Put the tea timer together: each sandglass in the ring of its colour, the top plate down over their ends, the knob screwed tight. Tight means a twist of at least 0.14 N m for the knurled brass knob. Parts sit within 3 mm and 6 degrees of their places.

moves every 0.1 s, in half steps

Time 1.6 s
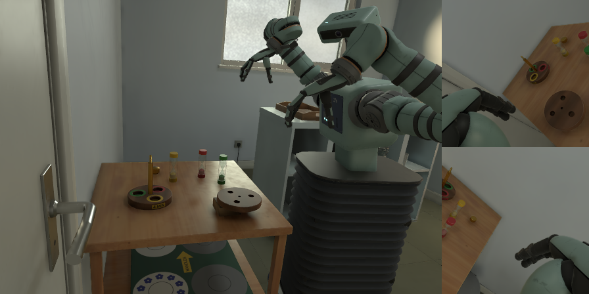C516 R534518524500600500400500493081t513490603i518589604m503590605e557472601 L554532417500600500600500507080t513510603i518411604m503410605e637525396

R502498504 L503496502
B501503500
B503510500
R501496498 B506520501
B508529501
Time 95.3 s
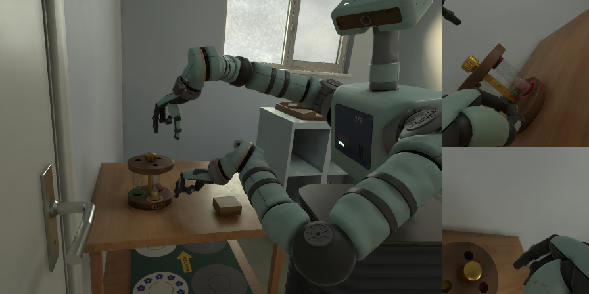C516 R472548438499600500418499557042t512503605i513577606m506536562e517510493 L487589425471595508592530474000t527437581i520434606m504466554e545567346

R572480535499466497500 L571466481i503484499
R565482531499468497500 L572456480i503481498
R555486525502474497500 L563454484i502484497
R544488519501480498500 L544460489i501491498
R530492513499486497500 L527474493i501493498
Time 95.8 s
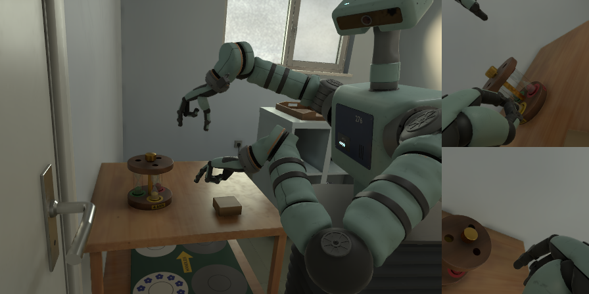C516 R487545445499600500406499535042t513502605i513577606m506536562e519506511 L502578421471595508592530474000t527434579i523413604m504466554e549566341

R512496507 Li501494498
R503498502 L503496499
hold
hold
hold
L503496502
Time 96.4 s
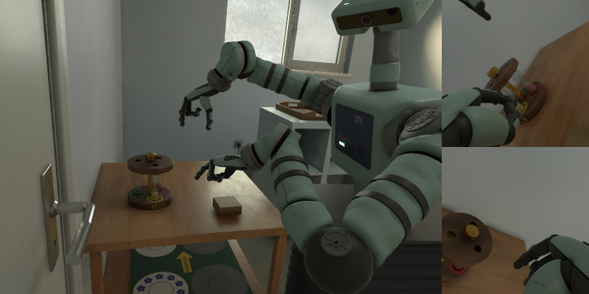C516 R487544446500600500406500533042t513502605i513577606m506536562e519506512 L503578420471596508592530474000t527434579i524408602m504466554e549566341

R505496503 L502498504
L502498504
hold
R503498499
hold
hold
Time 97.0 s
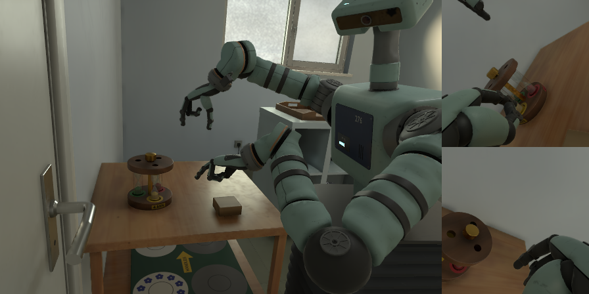C516 R488544446500600500406500533042t513502605i513577606m506536562e520505512 L503578421471596508592530474000t527434579i524408602m504466554e548566341

hold
hold
hold
hold
hold
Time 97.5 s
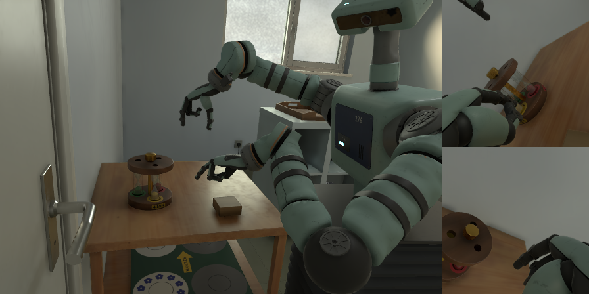C516 R488544446500600500406500533042t513502605i513577606m506536562e520505512 L503578421471596508592530474000t527434579i524408602m504466554e548566341

hold
hold
hold
hold
hold
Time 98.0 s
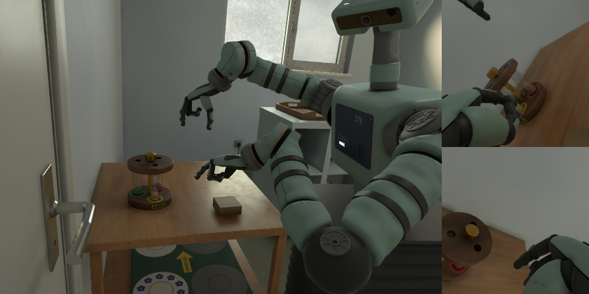C516 R488544446500600500406500533042t513502605i513577606m506536562e520505512 L503578421471596508592530474000t527434579i524408602m504466554e548566341

done
